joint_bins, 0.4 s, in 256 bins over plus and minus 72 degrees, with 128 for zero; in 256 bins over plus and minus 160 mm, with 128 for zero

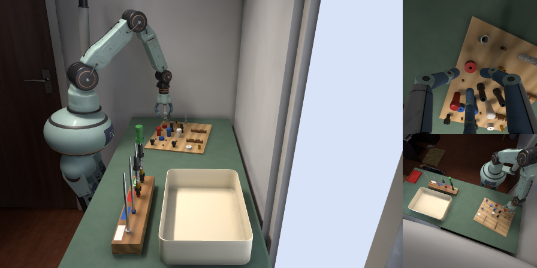R joints -36 40 114 -6 23 61, 357 272 82, 0 0 -100, 95 -32 0, 45, tips 0 -31 146, 26 15 147, -26 15 146. Torso joints 319. Base. Camera 528 -1519 776, 3 91 -41, 100 -2 3

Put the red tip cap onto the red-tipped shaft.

128 138 126 126 121 131 81 128 128 128 128 128 128 128 128 128 128 128 128 128
